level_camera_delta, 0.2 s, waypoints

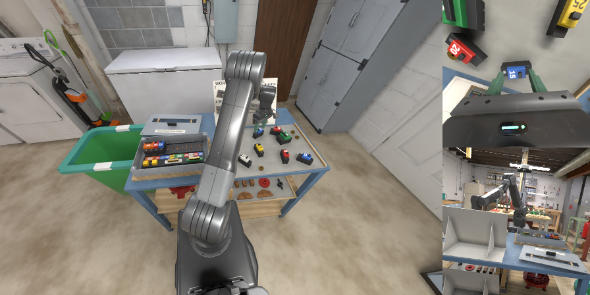R 236 593 700, 0 100 0, -81 0 -59, 53. Camera 667, 0 74 67, 100 0 0

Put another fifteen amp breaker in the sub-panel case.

R500513499501500500500
